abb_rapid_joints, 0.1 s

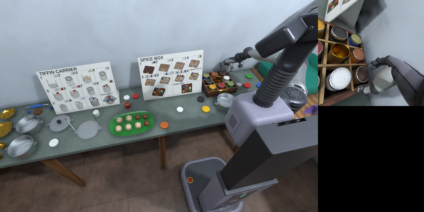R joints 92 50 66 71 -59 -37 -35, 606 -226 94, -1 0 -100, 76 64 0, 56, tips 13 5 105, 20 74 106, 6 74 105, -9 34 55. Torso joints 757. Base. Camera -266 435 916, 61 -11 -78, -20 -98 -2
MoveAbsJ [92.3,50.5,66.5,70.7,-59.2,-37.3,-35.3], vmax, fine, tool0;
g_MoveTo 56.3;
Set_thumb [12.8,5.0,104.7];
Set_index [20.0,73.9,105.5];
Set_middle [5.6,74.0,105.1];
Set_ring [-8.7,34.2,54.9];
Set_torso [757.1];
Set_base [0.0,0.0,0.0];

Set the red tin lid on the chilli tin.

MoveAbsJ [95.1,60.4,65.5,77.7,-59.7,-39.1,-38.5], vmax, fine, tool0;
g_MoveTo 57.2;
Set_thumb [12.8,4.2,104.7];
Set_index [19.9,74.4,105.5];
Set_middle [5.6,74.6,105.1];
Set_ring [-8.6,34.1,55.6];
